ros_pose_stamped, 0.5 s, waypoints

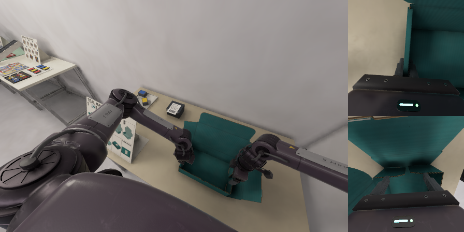R 419 -167 94, 0 0 -100, -100 1 0, 94. L 407 96 39, 30 2 -95, -3 -100 -3, 11. Base. Head 26 49. Camera 127 35 747, 59 29 -75, 43 -90 0
right_pose: {position: {x: 0.4185, y: -0.1669, z: 0.0941}, orientation: {x: 0.702, y: -0.712, z: 0.000, w: 0.000}}
right_gripper: {position: 0.0939}
left_pose: {position: {x: 0.4070, y: 0.0962, z: 0.0391}, orientation: {x: -0.988, y: 0.016, z: -0.150, w: 0.012}}
left_gripper: {position: 0.0114}
base: {forward: 0.0000, left: 0.0000, turn_left: 0.000}
head: {pan: 0.449, tilt: 0.849}

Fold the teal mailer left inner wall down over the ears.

right_pose: {position: {x: 0.4121, y: -0.1690, z: 0.1258}, orientation: {x: 0.711, y: -0.703, z: 0.001, w: -0.003}}
right_gripper: {position: 0.0600}
left_pose: {position: {x: 0.4072, y: 0.0964, z: 0.0318}, orientation: {x: -0.989, y: 0.007, z: -0.150, w: 0.015}}
left_gripper: {position: 0.0074}
base: {forward: 0.0001, left: 0.0000, turn_left: 0.000}
